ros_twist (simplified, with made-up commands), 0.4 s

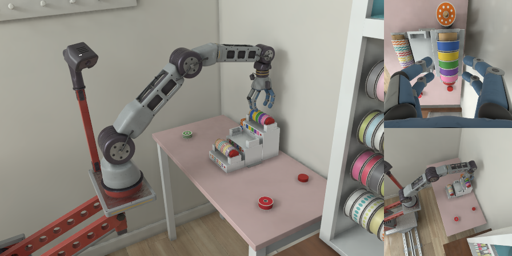R 1000 -6 245, -1 2 -100, 100 -1 -1, 60, tips 18 -38 146, 18 38 146, -18 38 146, -18 -38 146. Base. Camera 84 -1174 856, 38 81 -44, 89 -45 -6

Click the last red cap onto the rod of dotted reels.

twist: {linear: {x: -0.001, y: -0.222, z: -0.041}, angular: {x: -0.02, y: -0.01, z: 0.00}}
gripper: {position: 0.060}
thumb: {thumb_x: 0.000, thumb_y: 0.000, thumb_z: 0.000}
index: {index_x: 0.000, index_y: 0.000, index_z: 0.000}
middle: {middle_x: 0.000, middle_y: 0.000, middle_z: 0.000}
ring: {ring_x: 0.000, ring_y: 0.000, ring_z: 0.000}
cmd_vel: {linear: {x: 0.000, y: 0.000}, angular: {z: 0.000}}
